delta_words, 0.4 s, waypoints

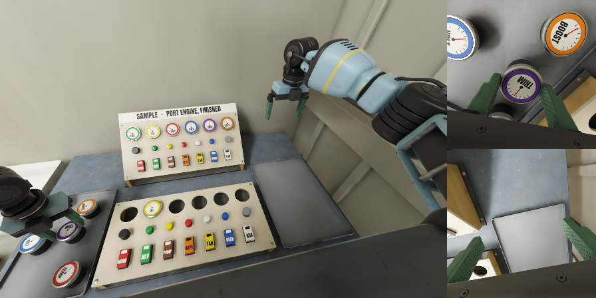R 223 339 543, 0 100 1, 98 0 18, 110. L -449 495 189, 1 100 0, 83 -1 56, 56. Base. Head -11 44. Camera 1430, 0 69 72, 100 0 0

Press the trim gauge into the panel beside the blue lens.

R right 1 L right 48 up 55 away 12 cw 25 close 14 E500500
